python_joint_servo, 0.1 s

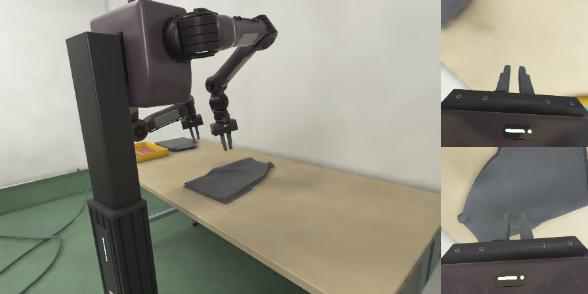R joints 99 2 -125 96 -58 -4 123, 435 5 165, 16 -4 -99, -85 50 -16, 16. L joints 7 6 -6 100 53 -92 5, 514 295 165, 27 6 -96, -76 62 -18, 15. Torso joints 874. Base. Camera -451 -740 455, 72 65 -24, 65 -75 -5
right.servo_j([1.723, 0.032, -2.181, 1.678, -1.005, -0.073, 2.149])
right.gripper.move(0.016)
left.servo_j([0.130, 0.113, -0.097, 1.753, 0.934, -1.613, 0.080])
left.gripper.move(0.015)
torso.move(0.874)
base.move(0.000, 0.000, 0.000)

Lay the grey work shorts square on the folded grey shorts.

right.servo_j([1.721, 0.043, -2.189, 1.680, -0.993, -0.068, 2.121])
right.gripper.move(0.022)
left.servo_j([0.104, 0.038, -0.043, 1.768, 0.858, -1.560, -0.036])
left.gripper.move(0.025)
